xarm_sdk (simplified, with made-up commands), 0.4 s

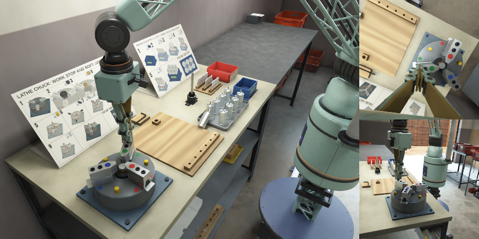R 606 680 161, 0 0 -100, -31 95 0, 0. Base. Camera 94 1133 701, 45 -67 -58, -83 -56 1
arm.set_servo_cartesian([605.8, 680.3, 161.0, 179.9, -0.1, -162.1])
arm.set_gripper_position(0)
base.move(0.0, 0.0, 0.0)

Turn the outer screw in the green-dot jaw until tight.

arm.set_servo_cartesian([605.7, 680.4, 156.0, 179.9, -0.1, -172.9])
base.move(0.1, -0.1, 0.0)
